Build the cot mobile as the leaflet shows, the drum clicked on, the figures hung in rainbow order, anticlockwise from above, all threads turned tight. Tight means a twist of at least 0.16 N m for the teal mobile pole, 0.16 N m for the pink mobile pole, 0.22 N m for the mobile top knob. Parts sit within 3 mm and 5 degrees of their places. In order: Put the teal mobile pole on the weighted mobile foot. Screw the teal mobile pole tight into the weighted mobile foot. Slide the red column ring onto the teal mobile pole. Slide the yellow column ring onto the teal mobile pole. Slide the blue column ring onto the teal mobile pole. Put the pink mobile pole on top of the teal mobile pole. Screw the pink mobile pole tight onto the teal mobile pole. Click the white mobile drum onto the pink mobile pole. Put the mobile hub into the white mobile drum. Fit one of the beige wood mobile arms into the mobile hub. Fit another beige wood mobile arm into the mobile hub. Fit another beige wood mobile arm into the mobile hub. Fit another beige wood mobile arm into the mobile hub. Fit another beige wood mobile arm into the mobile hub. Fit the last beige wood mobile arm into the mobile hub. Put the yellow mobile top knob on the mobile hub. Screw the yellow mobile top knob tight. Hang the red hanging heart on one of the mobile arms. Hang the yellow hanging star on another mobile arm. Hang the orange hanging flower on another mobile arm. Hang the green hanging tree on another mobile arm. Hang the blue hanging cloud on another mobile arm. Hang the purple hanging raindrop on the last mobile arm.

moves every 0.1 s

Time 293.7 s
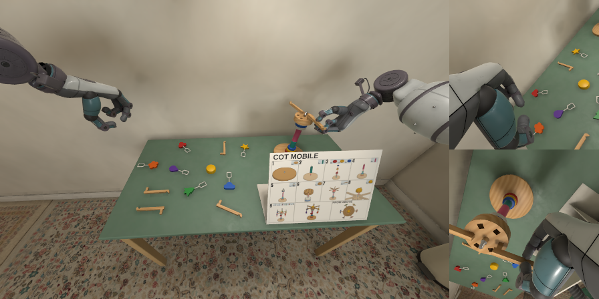C544 R601592388402518499518598491000t524543633i527570636m509556578e659556276 L415572356500600500465500406008t524462633i526421636m509446593e334535242 E498543

R502506501498500510500
R501506500499500506500
R500506499
R500506500500500501500
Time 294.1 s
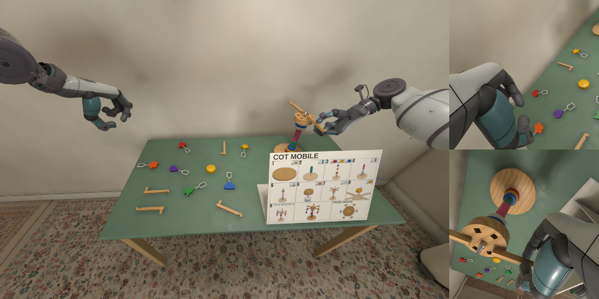C544 R602594388401511499511599490000t524543633i527570636m509556578e658559276 L415572356500600500465500406008t524462633i526421636m509446593e335535242 E498543

R500505500
R500504500
R500502500
hold
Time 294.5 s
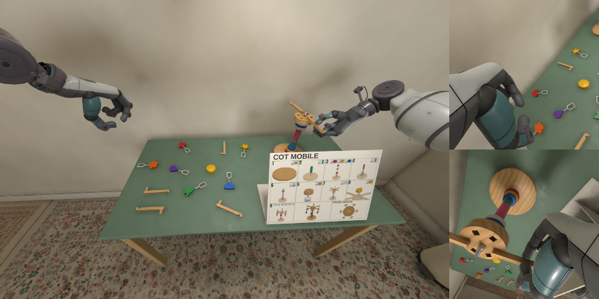C544 R601596388401510498510599490000t524543633i527570636m509556578e658560276 L415572356500600500465500406008t524462633i526421636m509446593e335535243 E498543

hold
R498500499500503500500t501504498i501496498
R495500499500506500500t501503498i501497498
R491500498500512500500t501502499m500500501
R487500498500517500500i500498499m500500502
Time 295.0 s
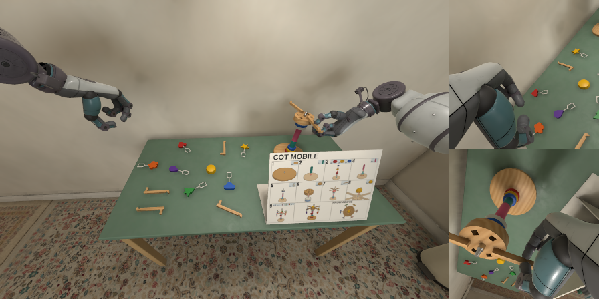C544 R599596388401511507510599489000t524543633i528570635m509556579e660559272 L415572356500600500465500406008t524462633i526421636m509446593e334535242 E498543

R485500497500520500500m500499503
R484500498500521500500
R484500500499521500500
R485500501499519500500t501503499
